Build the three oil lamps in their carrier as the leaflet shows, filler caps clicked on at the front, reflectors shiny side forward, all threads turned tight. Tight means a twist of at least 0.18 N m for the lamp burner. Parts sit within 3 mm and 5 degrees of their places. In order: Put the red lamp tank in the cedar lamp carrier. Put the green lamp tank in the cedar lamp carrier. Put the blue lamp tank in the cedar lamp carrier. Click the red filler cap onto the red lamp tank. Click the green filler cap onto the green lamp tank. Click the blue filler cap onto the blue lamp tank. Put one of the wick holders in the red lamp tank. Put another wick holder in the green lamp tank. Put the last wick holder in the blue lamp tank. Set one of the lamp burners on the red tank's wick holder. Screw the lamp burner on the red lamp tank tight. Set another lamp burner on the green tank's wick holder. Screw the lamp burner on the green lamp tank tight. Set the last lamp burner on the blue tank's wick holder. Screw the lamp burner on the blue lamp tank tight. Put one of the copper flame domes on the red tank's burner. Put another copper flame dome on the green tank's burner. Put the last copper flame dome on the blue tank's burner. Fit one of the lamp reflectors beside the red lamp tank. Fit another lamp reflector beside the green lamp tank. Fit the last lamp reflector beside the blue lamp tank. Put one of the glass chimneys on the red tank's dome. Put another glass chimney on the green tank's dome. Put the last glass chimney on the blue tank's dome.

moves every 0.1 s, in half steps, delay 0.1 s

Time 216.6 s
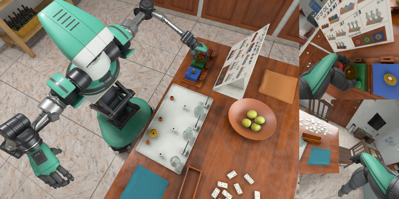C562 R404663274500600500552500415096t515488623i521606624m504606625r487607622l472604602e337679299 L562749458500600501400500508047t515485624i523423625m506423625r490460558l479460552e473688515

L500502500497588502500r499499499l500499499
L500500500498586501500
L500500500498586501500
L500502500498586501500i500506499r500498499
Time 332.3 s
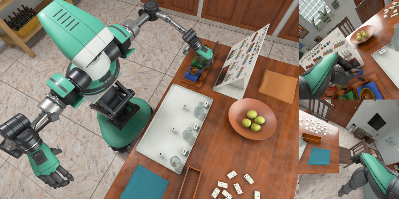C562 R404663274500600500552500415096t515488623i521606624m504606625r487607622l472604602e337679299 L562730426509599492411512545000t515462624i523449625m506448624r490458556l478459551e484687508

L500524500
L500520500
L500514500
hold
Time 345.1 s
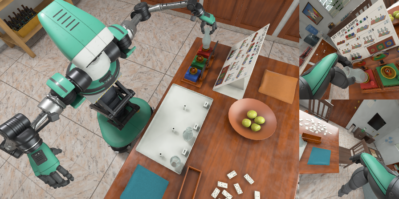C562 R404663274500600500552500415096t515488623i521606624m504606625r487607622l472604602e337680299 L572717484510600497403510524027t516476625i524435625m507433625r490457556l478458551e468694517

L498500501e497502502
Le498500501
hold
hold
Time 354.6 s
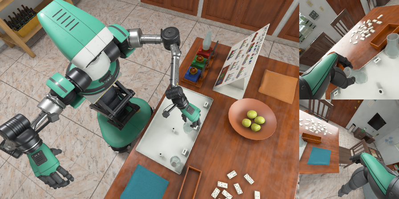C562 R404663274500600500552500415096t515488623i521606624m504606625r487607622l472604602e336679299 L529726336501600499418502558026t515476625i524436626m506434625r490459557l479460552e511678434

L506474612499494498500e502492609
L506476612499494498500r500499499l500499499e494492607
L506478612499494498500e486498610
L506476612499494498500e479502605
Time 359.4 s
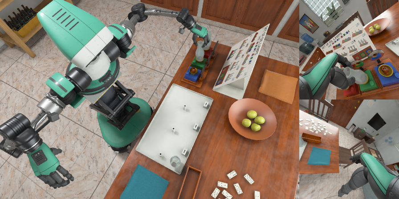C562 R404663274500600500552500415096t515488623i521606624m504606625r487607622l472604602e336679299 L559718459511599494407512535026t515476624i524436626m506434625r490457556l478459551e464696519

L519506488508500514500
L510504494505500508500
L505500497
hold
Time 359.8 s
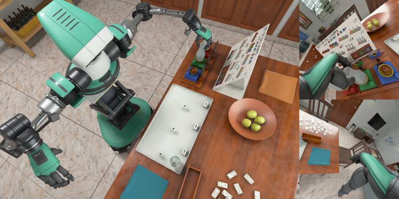C562 R404663274500600500552500415096t515488623i521606624m504606625r487607622l472604602e336679299 L562720457503600499407503535026t515476624i524436626m506434625r490457556l478459551e472692516

L500500500
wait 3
L500500500
hold
hold
Lt500495499i500503499m500502499
Lt501500500i500500501m500501500
L500498500t500501500i500499500m500499500
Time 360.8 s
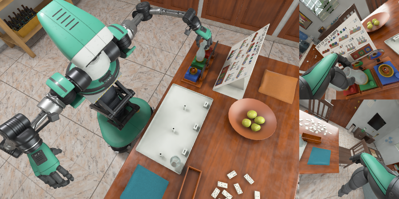C562 R404663274500600500552500415096t515488623i521606624m504606625r487607622l472604602e336679299 L562720457503600499407503535027t515477624i524436626m506433625r490457556l478459551e472692516

L499492498t500501500i500498500m500498500
L499480494t500502500i500497499m500497500
L496468486t500503500i500497500m500497500
L487466456500504500500t500508500i500488500m500492500r500501502l500500502
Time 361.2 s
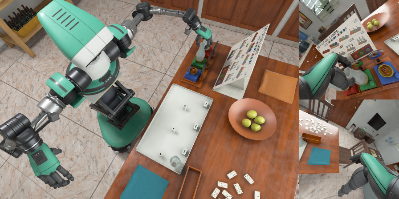C562 R404663274500600500552500415096t515488623i521606624m504606625r487607622l472604602e336679299 L562718457503600499407503535030t515478624i524434626m506431625r490457556l478459551e472692516

L478474424501508502500t500512500i500484500m500487500r500502506l500501503
L472488402501512502500t500509500r500501505l501502506e537488479
L468498393500512500500t500503500r500501503e540488477
L467504391498512501500r500500502l500500503e544486472
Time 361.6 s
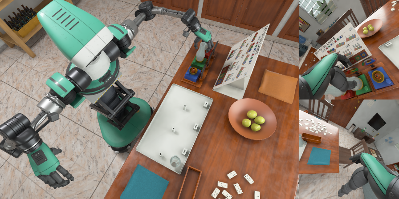C562 R404663274500600500552500415096t515488623i521606624m504606625r487607622l472604602e337679299 L557713441503600500409503541056t515489624i524418626m506418625r490459561l479460556e480689511

L468504388498512501500r500500502l500500502
L467506391500512500500r500500502l500500502
L466506389500512500500r500500502
L466506389500512500500r500500502
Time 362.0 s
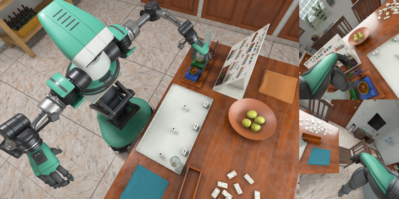C562 R404663274500600500552500415096t515488623i521606624m504606625r487607622l472604602e337679299 L550714421502600499412502548056t515488624i524417626m506417625r490459563l478460558e488686506

L468506388500514500500e555476442
L468504388498514501500r500501501e554472436
L467504391498512501500r500501501e550472429
L467506391500512500500e547476424
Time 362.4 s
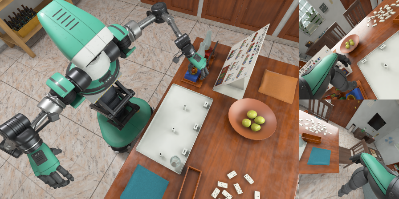C562 R404663274500600500552500415096t515488623i521606624m504606625r487607622l472604602e336679299 L543715398502600499417502556056t515488624i524417626m506417625r490459565l478460559e499681493

L466506389500512500500e543478419
L466504389500512500500l500501501e539482412
L467506391500512500500e534486411
L469504390498512501500e526482406
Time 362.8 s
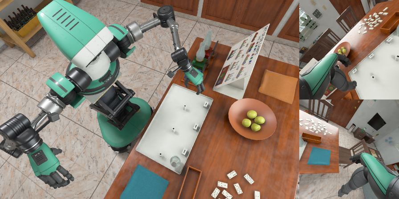C562 R404663274500600500552500415096t515488623i521606624m504606625r487607622l472604602e337679299 L535717373501600500422501563056t515488624i524417626m506417625r490460566l478461560e509676471

L466506389498512501500
L466504389497512499500
L464506390499512498500
L467504391499512498500e500494398
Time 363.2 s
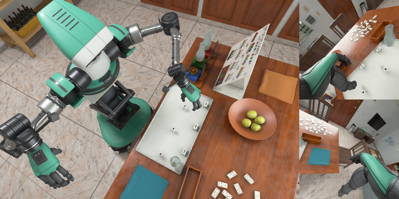C562 R404663274500600500552500415096t515488623i521606624m504606625r487607622l472604602e336679299 L528718350500600500428501570056t515488624i524417626m506417625r490460566l478461560e512674450

L469506390500512500500e493496398
L469506390498512501500e486498398
L466504389497514499500e479502398
L467504391499514498500e471506400
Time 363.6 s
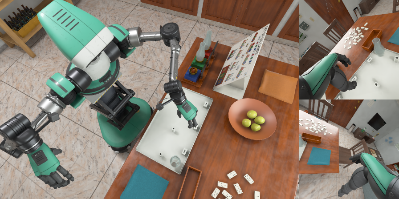C562 R404663274500600500552500415096t515488623i521606624m504606625r487607622l472604602e337679299 L521719330500600500434500575056t515488624i524417626m506417625r490460566l478461560e510673434

L467504391499512498500e462510398
L469506390497512499500e454516397
L470508391497512499500e444514398
L470516396497512499500
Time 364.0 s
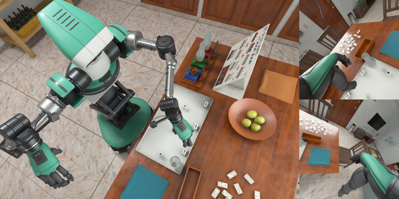C562 R404663274500600500552500415096t515488623i521606624m504606625r487607622l472604602e336679299 L513720305500600500442500581056t515488624i524417626m506417625r490460566l478461560e498675408

L473524408499510498500
L483534440
L494536471499502498500
L502524492
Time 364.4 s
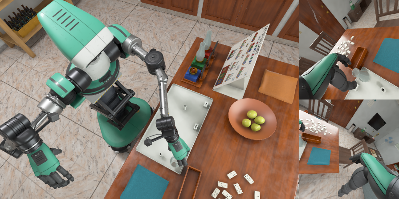C562 R404663274500600500552500415096t515488623i521606624m504606625r487607622l472604602e337679299 L508726289500600501447499585056t515488624i524417626m506417625r490460566l478461560e487681394

hold
hold
hold
hold
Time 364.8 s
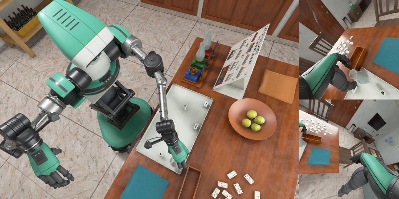C562 R404663274500600500552500415096t515488623i521606624m504606625r487607622l472604602e336679299 L508728289500600500447500585056t515488624i524417626m506417625r490460566l478461560e486681394

hold
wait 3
L501498502
hold
hold
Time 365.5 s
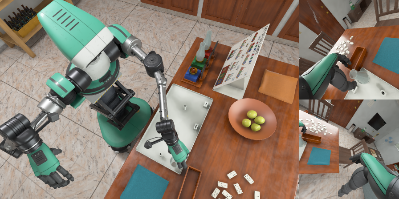C562 R404663274500600500552500415096t515488623i521606624m504606625r487607622l472604602e336679299 L508728289500600500447500585056t515488624i524417626m506417625r490460566l478461560e487681394

hold
L500514500t500495500i500505500m500505500
L498530501
L498540501t500495500i500505500m500505500
L500538500t500496500i500506500m500505500
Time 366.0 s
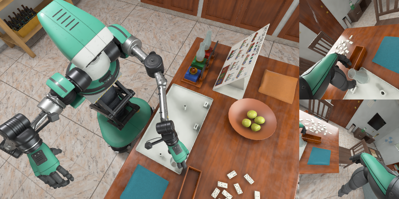C562 R404663274500600500552500415096t515488623i521606624m504606625r487607622l472604602e336679299 L508733289500600500447500585047t515484624i524422626m506422625r490460566l478461560e487684394

L500528500t500496500i500506500m500505500
L500516500t500496500i500506500m500505500
Lt500496500i500506500m500505500
Lt500496500i500507500m500505500
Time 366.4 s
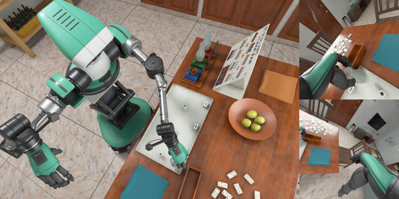C562 R404663274500600500552500415096t515488623i521606624m504606625r487607622l472604602e336679299 L508737289500600500447500585036t515479624i524430626m506428625r490460566l478461560e487686394

Lt500496500i500507500m500505500
Lt500496500i500507500m500505500
Lt500501500i500502499m500505500
Lm500505500
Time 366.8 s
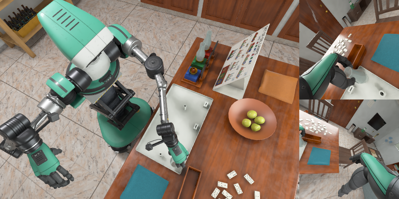C562 R404663274500600500552500415096t515488623i521606624m504606625r487607622l472604602e336679299 L508737289500600500447500585029t515478625i524435626m506434626r490460566l478461560e487686394

L498500501m500506500
Lt501495499i499503499m500501499
Lt501490498i499505499m500501498r500500498l501499498
Lt500491499i499503500m500500499r500500497
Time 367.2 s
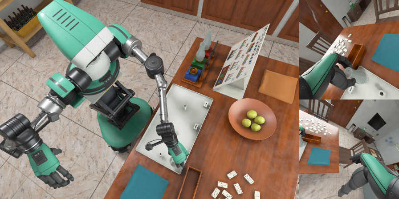C562 R404663274500600500552500415096t515488623i521606624m504606625r487607622l472604602e336679299 L508737289500600500447500585028t515479624i524436625m506436625r490460566l478461559e487686394

Lm500502499l501500497
L500498500i499504499m500503499r500500497l500500497
L500496500t501493499i500505499r500500497
L500492500r500500497l500500498
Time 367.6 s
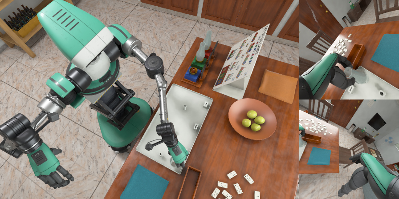C562 R404663274500600500552500415096t515488623i521606624m504606625r487607622l472604602e336679299 L508737289500600500447500585027t514478625i524435626m506436625r490460562l479461556e487686394

L500474504r500499498l500499498
L503454512t501492499r500499498e513472513
L509438537499498498500l500499498e537460540
L515434566499496498500t501491498i499505498m500504499r499499498e558456570
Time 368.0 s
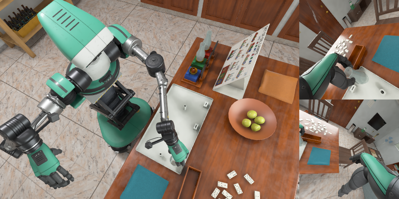C562 R404663274500600500552500415096t515488623i521606624m504606625r487607622l472604602e337679299 L508731290500600500447500585027t514478625i524435626m506436625r490459559l478460554e488683395

L521444591497494499500t501490498i499506498l500499498e569460591
L524460603497494499500r500499498e565466603
L524476610499494498500r500499498
L522482611501494497500
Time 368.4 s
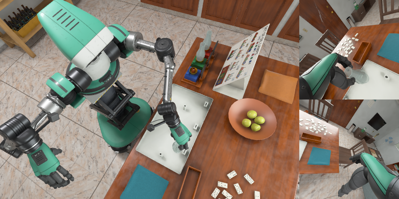C562 R404663274500600500552500415096t515488623i521606624m504606625r487607622l472604602e336679299 L513721308502600497443503582027t514478624i524436625m507436625r490458557l478459552e501675412

L522484611500492500500
L524484610500492500500
L525484612499494498500e519492609
L525484612499494498500
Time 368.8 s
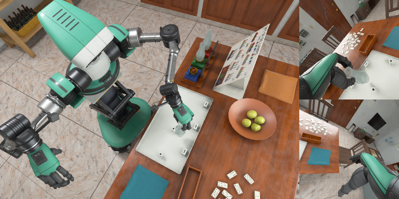C562 R404663274500600500552500415096t515488623i521606624m504606625r487607622l472604602e336679299 L519717333504600496439506579027t514478624i524436625m507436625r490458556l478459552e511673440

L525484612499492498500
L524484610502492499500
L524484610502494499500
L525484612499494498500e480510607
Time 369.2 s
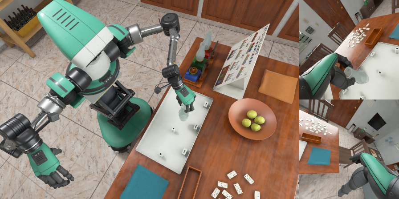C562 R404663274500600500552500415096t515488623i521606624m504606625r487607622l472604602e336679299 L524714356506600495435507576027t514478624i524436625m507436625r490458556l478459552e511674462

L525484612499492498500e472512610
L523484613499492498500e464514605
L525484612501494497500
L525484612501494497500
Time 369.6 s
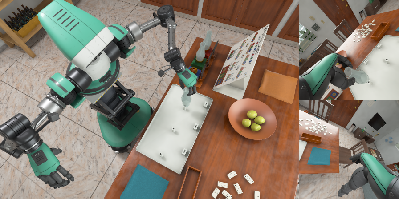C562 R404663274500600500552500415096t515488623i521606624m504606625r487607622l472604602e337679299 L530711378508599494431510572027t514478624i524436625m507436625r490458556l478459552e504677483

L525482612499492498500
L524484610499492498500
L524484610499492498500
L524484610499494498500
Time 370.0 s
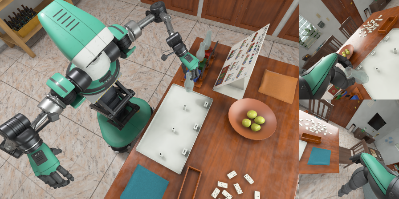C562 R404663274500600500552500415096t515488623i521606624m504606625r487607622l472604602e337679299 L535708400510599493428512568027t514478624i524436625m507436625r490458556l478459552e492684501

L524484610499494498500
L524486610499492498500
L524490610501492497500
Re499500498 L524496606501494497500e437534535
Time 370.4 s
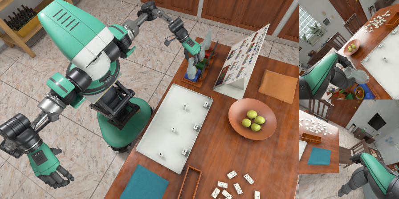C562 R404663274500600500552500415096t515488623i521606624m504606625r487607622l472604602e337679299 L541706423513599492425515564027t514478624i524436625m507436625r490458556l478459552e478690513

L517510584499494498500t502491498r500499499l500500499
L512524556
L505538527
L503538508
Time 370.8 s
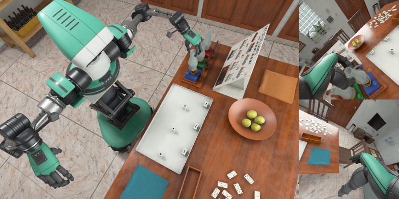C562 R404663274500600500552500415096t515488623i521606624m504606625r487607622l472604602e337679299 L544709435513599492423516562027t515478624i524436625m507436625r490457556l478459551e470694516

L500526500
hold
hold
hold
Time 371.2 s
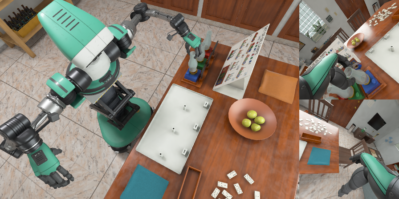C562 R404663274500600500552500415096t515488623i521606624m504606625r487607622l472604602e337679299 L544714436513599492423515562027t515478624i524436625m507436625r490457556l478459551e468694517

hold
hold
hold
L500500500501500497500
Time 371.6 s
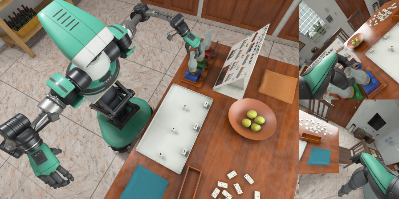C562 R404663274500600500552500415096t515488623i521606624m504606625r487607622l472604602e337679299 L544714436513599492423515562027t515478624i524436625m507436625r490457556l478459551e468694517

L501504502501500494500
L501506502501500494500
L500506500
L500506500501500497500
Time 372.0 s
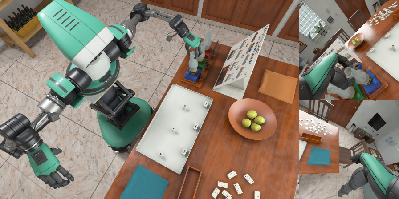C562 R404663274500600500552500415096t515488623i521606624m504606625r487607622l472604602e337679299 L544715436516598493424517562027t515478624i524436625m507436625r490457556l478459551e467695518

L500506500
L500504500
L500502500
L497502502
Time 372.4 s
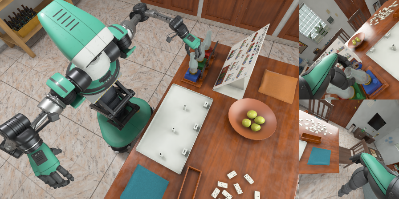C562 R404663274500600500552500415096t515488623i521606624m504606625r487607622l472604602e337679299 L544716436517598493424518562027t515478624i524436625m507436625r490457556l478459551e466695518

L495502503
L495502503
L497502502
L500504500502500503500
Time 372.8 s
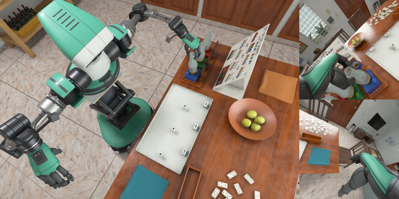C562 R404663274500600500552500415096t515488623i521606624m504606625r487607622l472604602e337679299 L544717436517598493424518562027t515478624i524436625m507436625r490457556l478459551e465695518

L507506496504500507500
L515506490506500510500
L520506487507500515500
L523506488508500516500
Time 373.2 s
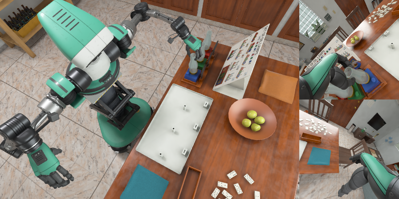C562 R404663274500600500552500415096t515488623i521606624m504606625r487607622l472604602e337679299 L546718435510599497423510563027t515478624i524436625m507436625r490457556l478459551e471693516

L520504490507500512500
L512504493505500508500
L505502497
hold
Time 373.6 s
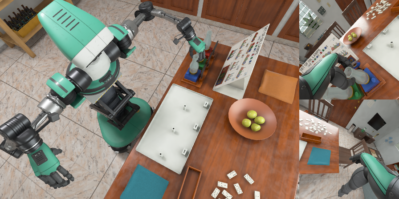C562 R404663274500600500552500415096t515488623i521606624m504606625r487607622l472604602e337679299 L549719433503600501422502563027t515478624i524436625m507436625r490457556l478459551e477690513

L500500500
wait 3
Lt500493499i499505499m500502499
L500498500t500498500i500502500m500501500
L500496500t500501500i500499500m500499500
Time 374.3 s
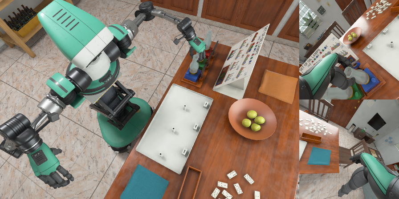C562 R404663274500600500552500415096t515488623i521606624m504606625r487607622l472604602e337679299 L549719433504600501422502563027t515478624i524436625m507436625r490457556l478459551e477690513

L500490500t500501500m500499500
L500474500t500502500i500498500m500498500
L498452501t500502500i500497500m500497500
L494426501t500505500i500493500m500493500r500501501l500501501
